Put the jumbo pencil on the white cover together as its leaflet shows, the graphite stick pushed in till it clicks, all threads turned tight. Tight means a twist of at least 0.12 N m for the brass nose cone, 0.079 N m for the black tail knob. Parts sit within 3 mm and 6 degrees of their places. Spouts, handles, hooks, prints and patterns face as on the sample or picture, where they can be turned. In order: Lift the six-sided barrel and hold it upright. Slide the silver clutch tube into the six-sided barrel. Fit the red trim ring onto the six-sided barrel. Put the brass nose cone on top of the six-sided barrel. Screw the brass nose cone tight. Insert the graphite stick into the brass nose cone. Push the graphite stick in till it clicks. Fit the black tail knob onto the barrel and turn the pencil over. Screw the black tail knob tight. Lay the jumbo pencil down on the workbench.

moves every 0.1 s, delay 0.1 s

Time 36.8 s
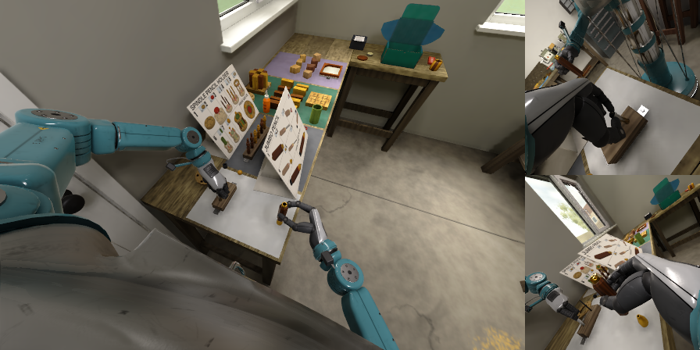C553 R515632312411514544544498590017t516529624i523561625m506561625e561614201 L458651339500600500422500562006t518470606i518442608m507456574e403562315 E525553

Lt500496500i500505500
Lt500500499i500501499
Lt501499498i501503498m500500498
Rt501522493 Lt501496497i501504496m500500497
Lm500500497
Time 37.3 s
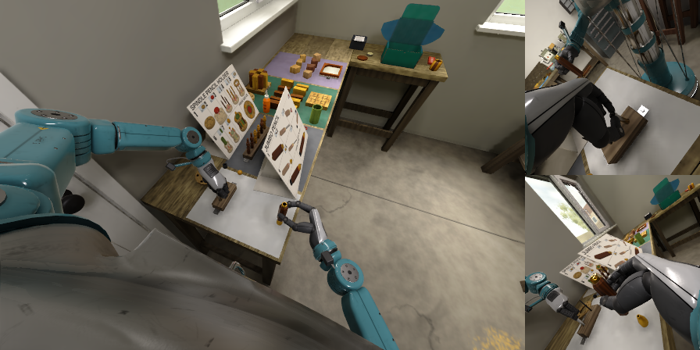C553 R515632312411514544544498590017t516529624i523561625m506561625e561614201 L458651339500600500422500562003t518468606i519444608m507456573e403562315 E525553

Lt500495498i501506497m500500497
Lm500500497
Lm500500497
Lm500500497
hold
Re504500501 Lm500500497
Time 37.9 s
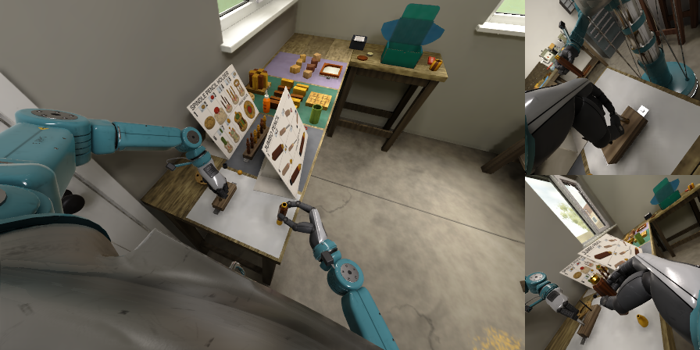C553 R515632312411514544544498590017t515529624i523561625m506562625e561614201 L458651339500600500422500562001t519466606i519443608m507456568e403562315 E525553

Re512499503 Le501497502
Re518498505 Lm500500497
Re519498506
Re516498505
Re512498504 Lm500499498
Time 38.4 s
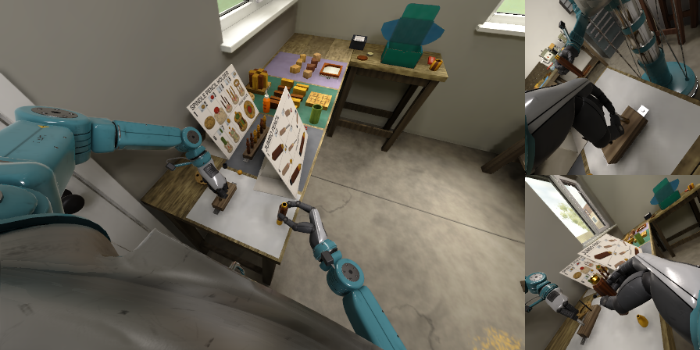C553 R515632312411514544544498590017t515529624i523561625m506562625e567613202 L458651339500600500422500562001t519466606i519443608m507456564e403561316 E525553

Re509498504
hold
R497503497500501500500e499500499 L500495500
R492507493e489502493 L500485500
R484515490500502499500e473504488 L499476500
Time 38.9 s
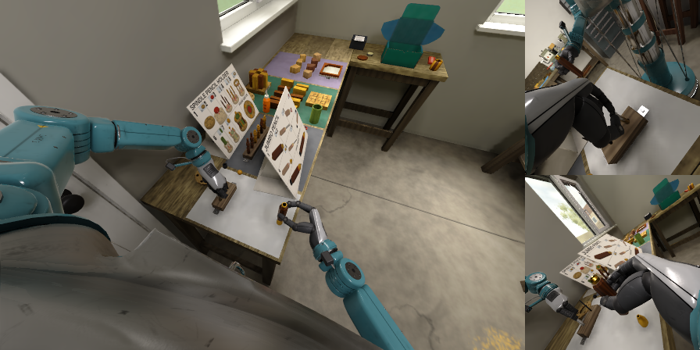C553 R515632312411514544544498590017t515529624i523561625m506562625e570612203 L458651339500600500422500562002t519466606i519443608m507455562e403561316 E525553

R478523489499504498500 L499470500
R480526497499505498500 L500461500
R487526510499504498500 L500452500
R494523514 L506449497
R498518510500501499500 L516451492
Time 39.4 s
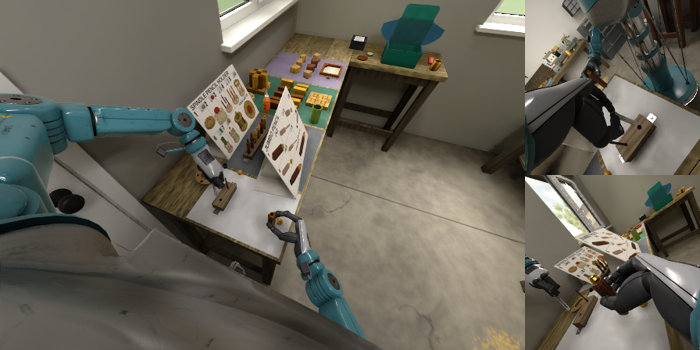C553 R506644311415517549550498587017t515529624i523561625m506562625e552614201 L458633339500600500421500562002t518466606i519443608m507455562e396553313 E525553

R499511504 L528460485
L539472479499501500500t498497498e509492509
R500501500 L546484475e517496515
L549493474500501500500
L550498473500502500500
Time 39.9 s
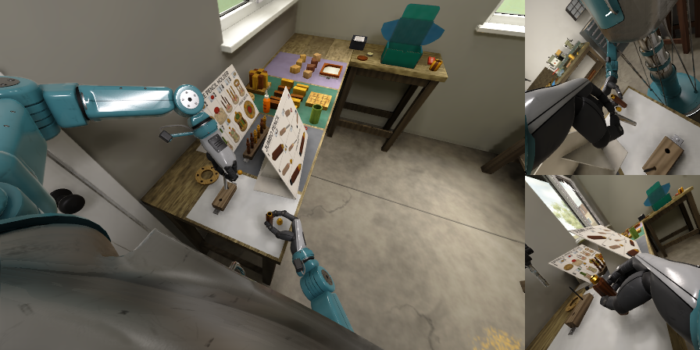C553 R505649313415517550550497586017t515529624i523561625m506562625e546614204 L474614331500600500422500563002t517466606i519443608m507455562e398547316 E525553

L550500473
L549502474
Rt503522493 L547505475500501499500e535506516
L535510480e530505512
L519515489
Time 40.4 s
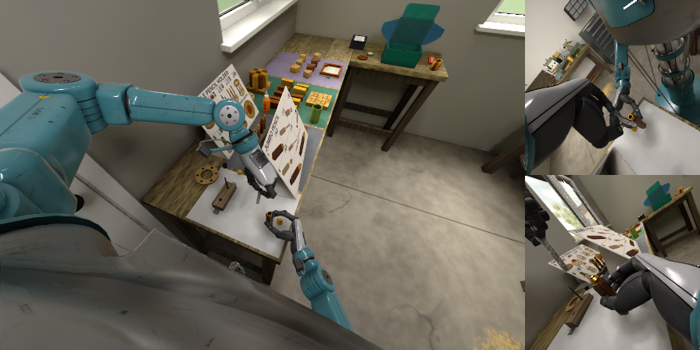C553 R505649313415518550550497586017t515529624i523561625m506562625e546614204 L500615317500600500424500564002t517466606i519443608m507455562e415551325 E525553

L506514496
R500500500
L500502500
hold
hold
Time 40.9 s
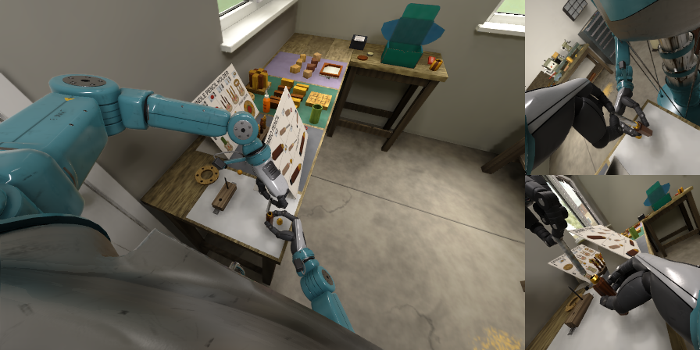C553 R506649313415517550550497586017t515529624i523561625m506561625e546614204 L505619314500600500424500565002t517466606i519443608m507455562e420553327 E525553

Lt501497499
hold
hold
L500501500500500498500
L500503499501500497500
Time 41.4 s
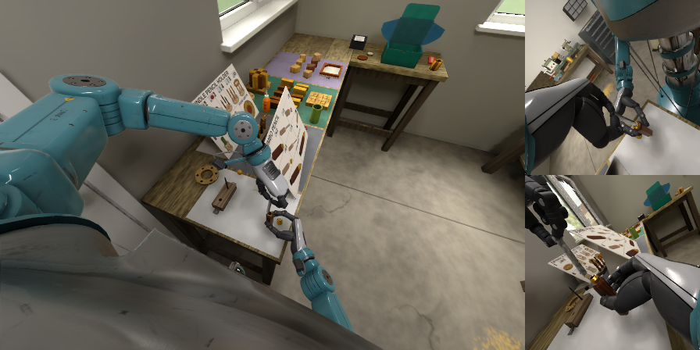C553 R506649313415518550550497586017t515529624i523561625m506561625e546614204 L505619314501600500424500565002t518466606i519443608m507455562e420553327 E525553

L500504498502500496500
L500504498502500496500
L500503499502500496500
L500503499502500496500
hold
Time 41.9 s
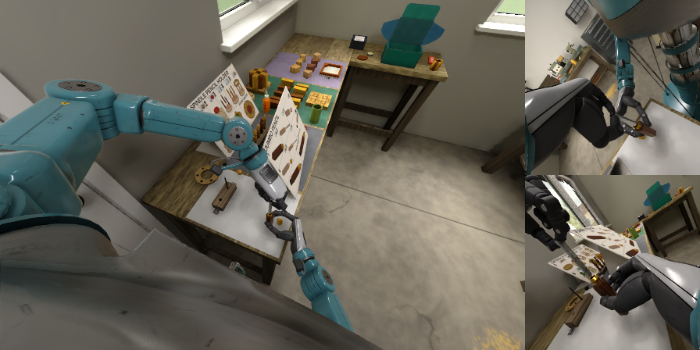C553 R506649313415518550550497586017t515529624i523561625m506561625e546614204 L505621313508600503424504565002t518466606i519443608m507455562e417554325 E525553

hold
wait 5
L500501500
L500501501
L499502501
L499503501
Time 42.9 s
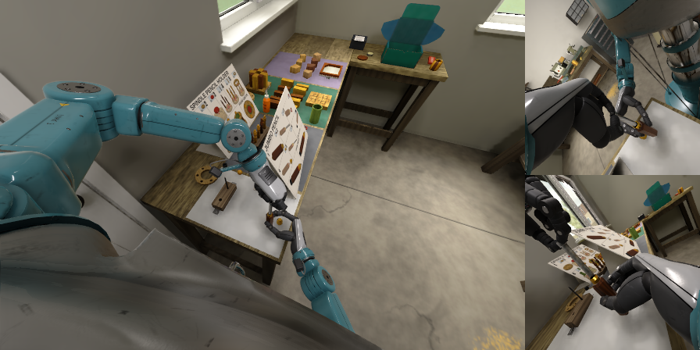C553 R506649313415518550550497586017t515529624i523561625m506561625e546614204 L505622313509600504424504565002t518466606i519443608m507455562e417555325 E525553

L500503500
L500503500
L500504500i502507496
L500504500
L500503500
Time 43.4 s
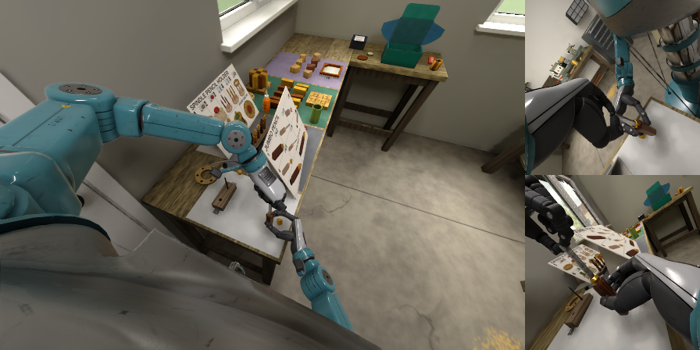C553 R506649313415518550550497586017t515529624i523561625m506561625e546614204 L505623313509600504424505565002t518466606i519444608m507455562e417556325 E525553

hold
hold
hold
L500507500
L500514500
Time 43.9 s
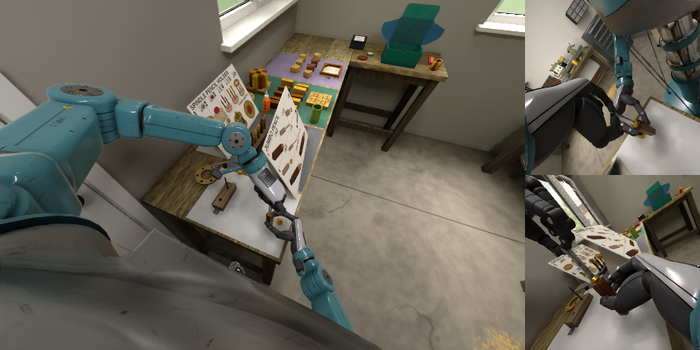C553 R506649313415518550550497586017t515529624i523561625m506561625e546614204 L505624313509600504424505565002t518466606i520444608m507455562e417556325 E525553

L500520500500500499500
L500522500
L500523500501500499500
L499521501501500499500
L500515500e503505499
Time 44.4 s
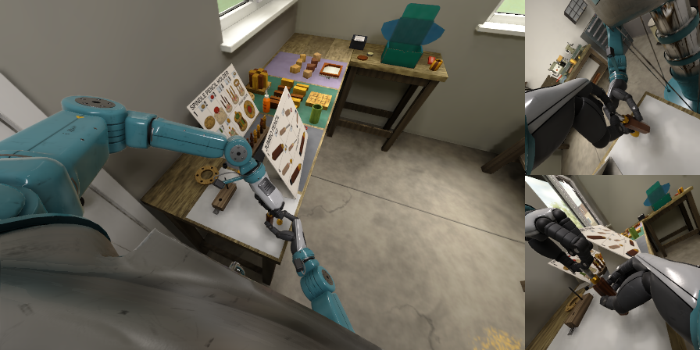C553 R506649313415518550550497586017t515529624i523561625m506561625e546614204 L505635313510599504424505565002t518466606i520444608m507455562e418561324 E525553

L500510500e503502500
hold
hold
hold
Lt500498499i500505497
L500499500t500499500i500502499
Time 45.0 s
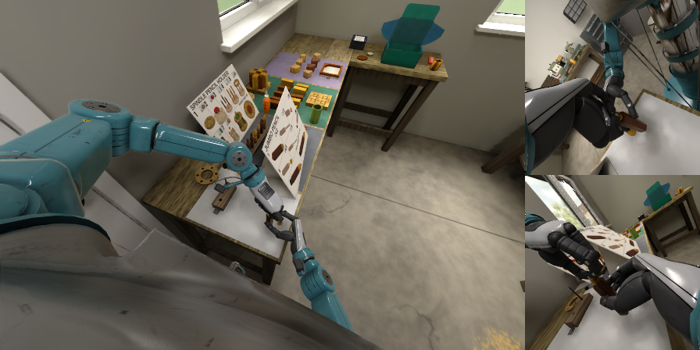C553 R506649313415518550550497586017t515529624i523561625m506561625e546614204 L505639314511599505424505565002t518466606i520444608m507455562e419563323 E525553

L500498500t500501500i500499500
L500496500t500502500i500499500
L500488500t500502500i500498500
L500479500t500503500i500498499
L499472501500497500500t500506500i500493500m500501502
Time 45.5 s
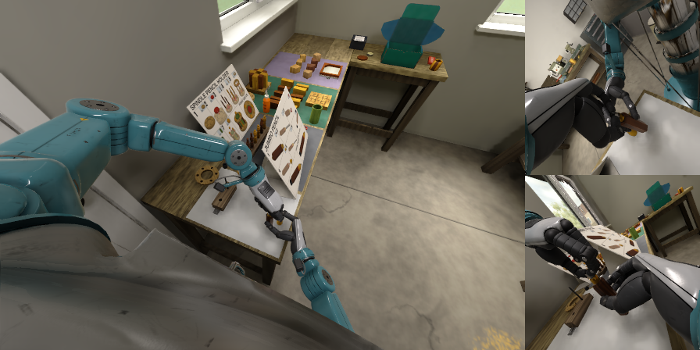C553 R506649313415517550550497586017t515529624i523561625m506561625e546614204 L505637314511599505424505565005t518468607i520442608m507455562e418562324 E525553

L498471502499492500500t499510501i498488500m500501506
L496482503498485500500t499508500i498489500m500501508
L494495504498479501500t499504500i498493500m500501507
L494502504498476501500m499500506e486494495
L494502504498475501500i499499500
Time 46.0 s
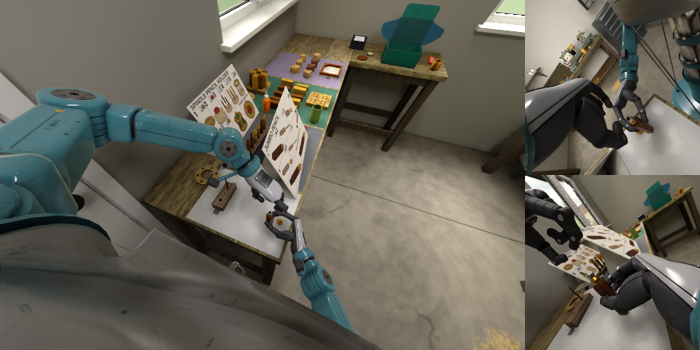C553 R506649313415517550550497586017t515529624i523561625m506561625e546614204 L503626315509599505413506548020t517478607i518429608m507457570e412556323 E525553

L494502505498475501500
R500498500 L493503505498475501500m500500501
R500491500 L493503505498475501500
R501482500 L493503505498475501500
R503473501 L494503505498475501500
